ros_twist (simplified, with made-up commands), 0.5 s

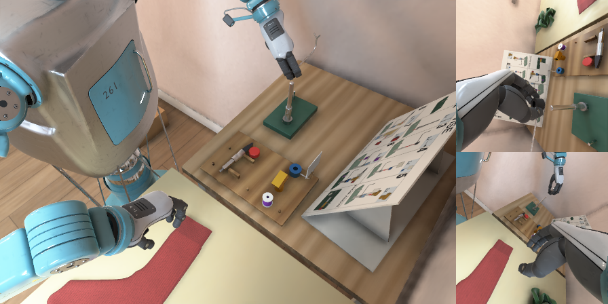R 387 -299 976, 0 0 -100, 38 93 0, 41, tips 15 19 124, 24 74 126, 6 75 125. L 524 169 999, 38 23 -90, -54 84 -1, 18, tips 15 -28 124, 24 -61 126, 6 -60 125. Base. Camera 607 -470 1507, -24 56 -79, 95 31 -7

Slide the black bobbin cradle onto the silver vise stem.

right_twist: {linear: {x: 0.000, y: 0.000, z: 0.000}, angular: {x: 0.00, y: 0.00, z: 0.00}}
right_gripper: {position: 0.041}
right_thumb: {thumb_x: 0.000, thumb_y: 0.000, thumb_z: 0.000}
right_index: {index_x: 0.000, index_y: 0.000, index_z: 0.000}
right_middle: {middle_x: 0.000, middle_y: 0.000, middle_z: 0.000}
left_twist: {linear: {x: 0.004, y: 0.018, z: -0.037}, angular: {x: 0.00, y: 0.00, z: 0.00}}
left_gripper: {position: 0.002}
left_thumb: {thumb_x: 0.000, thumb_y: 0.000, thumb_z: 0.000}
left_index: {index_x: 0.000, index_y: 0.000, index_z: 0.000}
left_middle: {middle_x: 0.000, middle_y: 0.000, middle_z: 0.000}
cmd_vel: {linear: {x: 0.000, y: 0.000}, angular: {z: 0.000}}
